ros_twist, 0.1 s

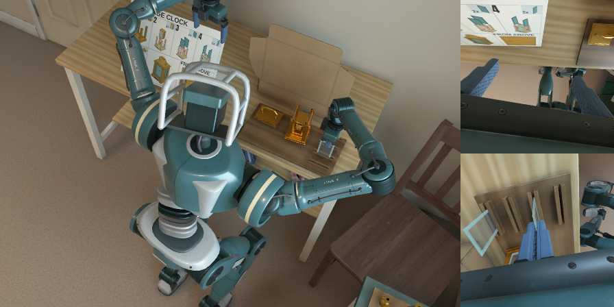R 452 -227 107, 3 1 -100, -98 -18 -4, 2. L 416 298 347, 0 0 -100, 0 -100 0, 110. Base. Camera -536 -485 1401, 46 32 -83, 62 -79 4

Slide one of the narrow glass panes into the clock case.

right_twist: {linear: {x: 0.000, y: 0.000, z: 0.138}, angular: {x: 0.00, y: 0.00, z: 0.00}}
right_gripper: {position: 0.000}
left_twist: {linear: {x: 0.000, y: 0.000, z: 0.000}, angular: {x: 0.00, y: 0.00, z: 0.00}}
left_gripper: {position: 0.110}
cmd_vel: {linear: {x: 0.000, y: 0.000}, angular: {z: 0.00}}
